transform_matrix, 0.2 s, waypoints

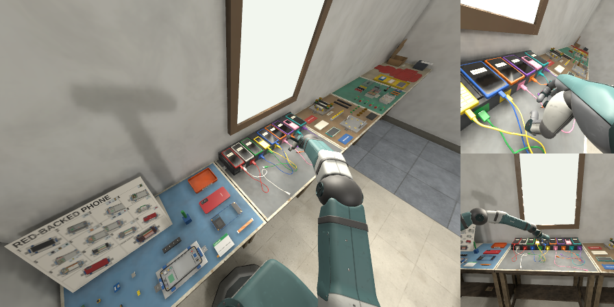R 680 508 124, -7 33 -94, 97 23 1, 12, tips 17 28 107, 18 66 108, 6 44 74. Base. Head 52 50. Camera -13 234 825, 40 51 -77, 79 -62 0
matrix: -0.221 0.973 -0.066 0.680 0.915 0.230 0.331 0.508 0.337 0.013 -0.941 0.124; gripper: 0.012; thumb: 0.017 0.028 0.107; index: 0.018 0.066 0.108; middle: 0.006 0.044 0.074
base: 0.000 0.000 0.000
head: 0.908 0.873

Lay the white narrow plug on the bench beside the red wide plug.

matrix: -0.129 0.991 -0.041 0.672 0.894 0.135 0.426 0.502 0.428 0.018 -0.904 0.123; gripper: 0.013; thumb: 0.017 0.027 0.107; index: 0.018 0.067 0.108; middle: 0.006 0.044 0.075
